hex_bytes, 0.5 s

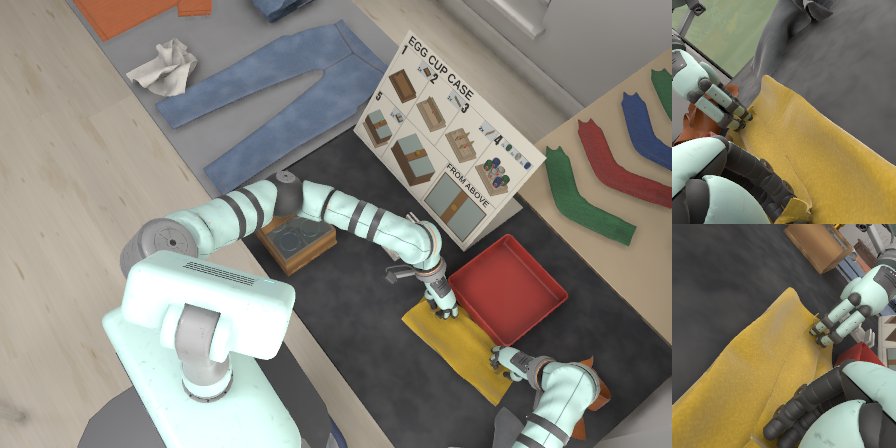R 340 1208 245, 0 100 0, -64 0 77, 13, tips 12 26 104, 18 51 105, 4 52 105. L 214 1208 376, 0 100 -1, -69 0 73, 6, tips 14 -33 102, 18 -49 103, 4 -54 104. Base. Camera 1228, 0 90 43, 100 0 0

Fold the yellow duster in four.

800800800800800800FF98048358008007B28028017988027F77C8800800800800FFF800800800802810804800819806800800800
